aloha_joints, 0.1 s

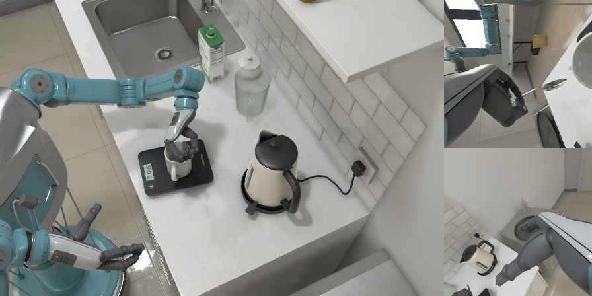R joints 93 29 -30 106 64 -99 108, 517 -99 1358, 23 83 -50, 91 -37 -20, 96, tips 15 -12 123, 21 106 124, 4 106 125. L joints 50 38 -7 96 100 -91 -96, 525 229 1115, 62 -42 -66, 45 88 -14, 0, tips 19 -37 106, 20 -52 108, 7 -43 70. Torso joints 321. Camera 825 -370 2197, -18 52 -84, 94 33 0
[0.866, 0.670, -0.115, 1.675, 1.738, -1.582, -1.680, 0.00, 0.019, -0.037, 0.106, 0.020, -0.052, 0.108, 0.007, -0.043, 0.070, 1.625, 0.503, -0.526, 1.849, 1.125, -1.729, 1.883, 1.00, 0.015, -0.012, 0.123, 0.021, 0.106, 0.124, 0.004, 0.106, 0.125, 0.321]

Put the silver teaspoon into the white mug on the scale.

[0.808, 0.701, -0.037, 1.680, 1.836, -1.648, -1.863, 0.00, 0.019, -0.040, 0.105, 0.020, -0.047, 0.105, 0.007, -0.043, 0.069, 1.626, 0.503, -0.527, 1.849, 1.125, -1.729, 1.883, 1.00, 0.015, -0.012, 0.123, 0.021, 0.106, 0.124, 0.004, 0.106, 0.125, 0.321]
